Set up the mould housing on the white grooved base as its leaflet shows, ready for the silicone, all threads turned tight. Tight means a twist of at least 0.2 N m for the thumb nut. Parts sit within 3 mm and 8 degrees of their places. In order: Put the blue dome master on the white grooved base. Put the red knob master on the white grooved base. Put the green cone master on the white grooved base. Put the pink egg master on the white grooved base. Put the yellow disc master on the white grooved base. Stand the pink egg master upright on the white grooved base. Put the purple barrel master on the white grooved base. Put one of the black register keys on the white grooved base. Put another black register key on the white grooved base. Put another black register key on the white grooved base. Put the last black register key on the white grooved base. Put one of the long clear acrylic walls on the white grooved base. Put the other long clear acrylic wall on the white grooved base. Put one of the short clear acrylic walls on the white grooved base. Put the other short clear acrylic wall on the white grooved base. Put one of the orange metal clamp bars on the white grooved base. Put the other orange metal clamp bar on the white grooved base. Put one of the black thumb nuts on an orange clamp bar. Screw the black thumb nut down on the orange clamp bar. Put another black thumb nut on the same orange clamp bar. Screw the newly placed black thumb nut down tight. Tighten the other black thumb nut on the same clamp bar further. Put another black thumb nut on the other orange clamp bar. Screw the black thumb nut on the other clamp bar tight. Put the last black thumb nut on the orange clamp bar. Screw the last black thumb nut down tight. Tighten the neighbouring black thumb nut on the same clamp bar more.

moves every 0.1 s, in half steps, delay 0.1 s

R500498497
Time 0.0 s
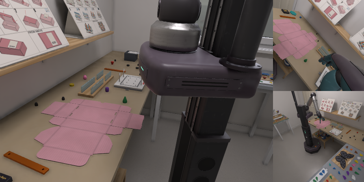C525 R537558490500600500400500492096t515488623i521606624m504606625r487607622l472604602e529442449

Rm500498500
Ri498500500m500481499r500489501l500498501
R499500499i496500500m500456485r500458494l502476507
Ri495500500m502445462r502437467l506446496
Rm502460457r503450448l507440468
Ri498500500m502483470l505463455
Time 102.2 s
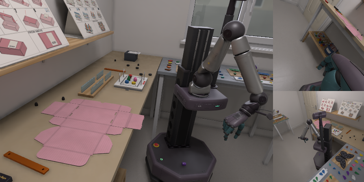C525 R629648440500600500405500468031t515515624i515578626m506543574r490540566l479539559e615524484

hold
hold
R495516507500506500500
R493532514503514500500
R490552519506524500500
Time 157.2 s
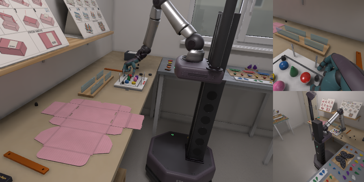C525 R491621575497587450400500505027t515518624i515575626m507544574r490540565l479539559e535494580

Rt500508499i501492499m500500497r500500497l501500497
Rt500499500i500501500m499500500r500500501l500501500
Rr500500501l500500501
R502488501m500500502
R502470501502500501500
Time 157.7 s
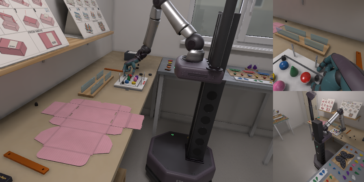C525 R491621575497587450400500505022t515521624i515573625m506543573r490540566l479539559e535494580

R507454517506500501500
R513444545513500500500
R521450583521500499500e531462480
R526464612528500498500
R531480628530500498500
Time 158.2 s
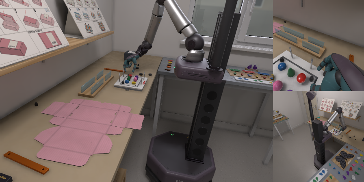C525 R493612584497590457400500505025t515519624i515574625m506544574r490540566l479539559e541487577

R533490636530500498500
R534494639532500499500
R534494639532500499500
R534496639532500499500e504514527
R534496639532500499500e501518530
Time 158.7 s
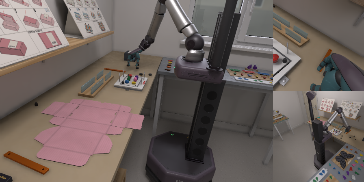C525 R499610613499598478400500505025t515519624i515574625m506544574r490540566l479539559e544488581

R533496638532500499500
R533494638532500499500
R533496636530500498500
R534498632530500498500
R531506619528500498500
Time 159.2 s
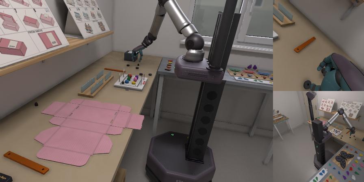C525 R505610640500600498400500505025t515519624i515574625m506544574r490540566l479539559e545491587

R526514603525500499500e500536538
R520524575521500499500
R513530549516500499500
R506528523
hold
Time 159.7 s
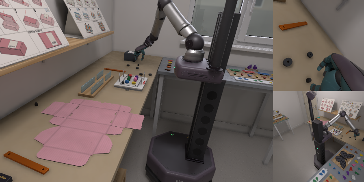C525 R510613661501599515400500505025t515519624i515574625m506544574r490540566l479539559e545498595

hold
R501500498
hold
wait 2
R501512498t500505500i500496500
R502526496
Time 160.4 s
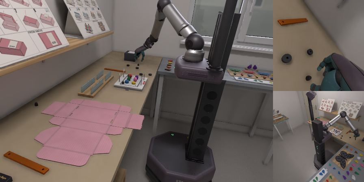C525 R511616662501599517400500505025t515519624i515574625m506544574r490540566l479539559e545500597

R502540496i500496500
R502542496t500504500i500496500
R501538498i500496500
R501530498t500503500i500495500
R501518498t500503500i500495500
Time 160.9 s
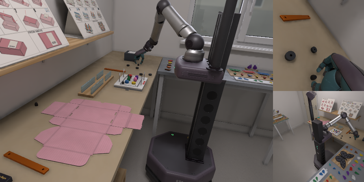C525 R511623662501599517400500505015t515525624i515568625m506544574r490540566l479539559e544504600

R503510499t500504500i500495500
Ri500495500
Rt499504500i500495500
Rt500504500i501494500
Rt500504500i501494500
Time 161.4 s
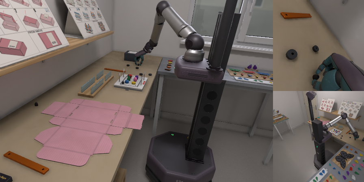C525 R510625662501599517400500505007t515531624i515561626m506544574r490540566l479539559e544505601

R504502497t500504500i501493499
Rt500501500i501495499
R504494497t500506498i501492497m500500499r500500499l500500499
R505480496t501509497i502489496m500500497r500500497l500500497
R509458487t501510497l501500497
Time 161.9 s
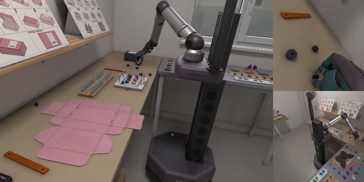C525 R510625662501599517400500505004t515532625i516558626m506544574r490540565l479539559e544505601

R517438475t501511497m500500497r500500497
R532426456m500500497r500500497l501501498
R545424438m500500497l500500498e527422444
R553426424m500500497r500500497l500500498e531420435
R554432420t502510497m500500497l500500498
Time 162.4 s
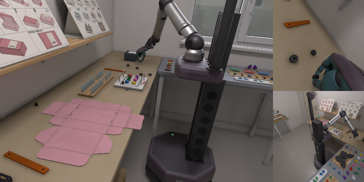C525 R515614656501599517400500505003t515533624i516557626m507544569r490540561l479540555e548495594

R552440425m500500497r500501497l500501498
R545450435500498500500
R535462448m500500497l500501498
R527472460r499501499
R520480474
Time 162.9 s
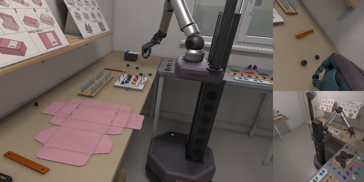C525 R525601641500598518400500504003t515533624i516558626m507544564r491541557l479541552e557480581

Rm500501499r499501499l500501499
hold
hold
Rr500502499
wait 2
B500505499
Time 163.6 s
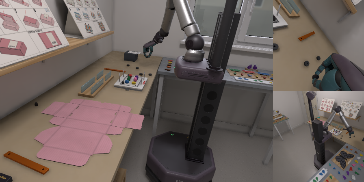C525 R527600639501599517400500504004t515533624i516558626m507545563r490543556l478542551e558478579

B500513499
B500524500
B500534501
B500543501
B500550500
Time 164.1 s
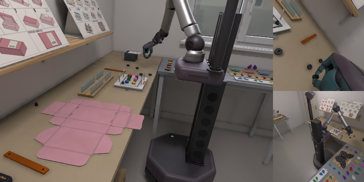C525 R525600631501599517400500504004t515533624i516558626m507545563r490543556l478542551e556478571

B500557500
B499563500
R502498496 B499568501
B499570501
B500572500
